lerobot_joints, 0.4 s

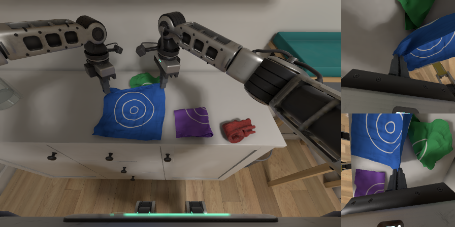R joints 71 1 -68 56 -109 91 116, 525 31 907, -5 17 -98, 92 40 2, 2. L joints 88 36 -101 75 90 -88 -7, 506 250 896, -13 13 -98, -72 -69 0, 2. Torso joints 423. Base. Head 0 54. Camera 113 0 1286, 58 0 -81, 0 -100 0
{"right_j1.pos": 71.4, "right_j2.pos": 1.3, "right_j3.pos": -67.7, "right_j4.pos": 56.2, "right_j5.pos": -109.4, "right_j6.pos": 90.9, "right_j7.pos": 116.4, "right_grip.pos": 2, "left_j1.pos": 87.8, "left_j2.pos": 36.4, "left_j3.pos": -101.1, "left_j4.pos": 75.2, "left_j5.pos": 90.1, "left_j6.pos": -88.0, "left_j7.pos": -7.3, "left_grip.pos": 2, "t1.pos": 423.0, "forward.pos": 0.0, "left.pos": 0.0, "turn_left.pos": 0.0, "pan.pos": 0.0, "tilt.pos": 54.3}

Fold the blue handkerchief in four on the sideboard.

{"right_j1.pos": 68.6, "right_j2.pos": 6.1, "right_j3.pos": -68.5, "right_j4.pos": 69.5, "right_j5.pos": -111.0, "right_j6.pos": 90.4, "right_j7.pos": 123.8, "right_grip.pos": 0, "left_j1.pos": 87.8, "left_j2.pos": 37.9, "left_j3.pos": -101.5, "left_j4.pos": 78.7, "left_j5.pos": 89.8, "left_j6.pos": -89.2, "left_j7.pos": -5.5, "left_grip.pos": 0, "t1.pos": 423.0, "forward.pos": 0.0, "left.pos": 0.0, "turn_left.pos": 0.0, "pan.pos": 0.0, "tilt.pos": 54.3}
